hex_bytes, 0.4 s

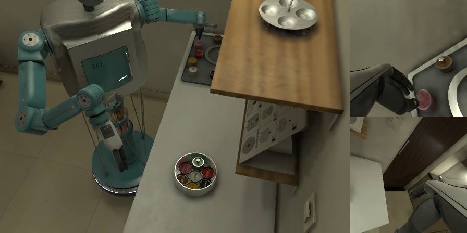R -212 927 584, 0 100 0, 47 0 -88, 96, tips 15 -12 123, 21 106 124, 4 106 125. L 124 1218 1607, -1 100 4, 6 4 -100, 19, tips 15 -30 124, 21 -64 125, 4 -64 125. Base. Camera 1319, -1 78 63, 100 2 0

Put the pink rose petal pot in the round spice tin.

80080080080080080000080080080080080080080080080080C7A78678097FD7F7CF2800800800800800800800800800800800800
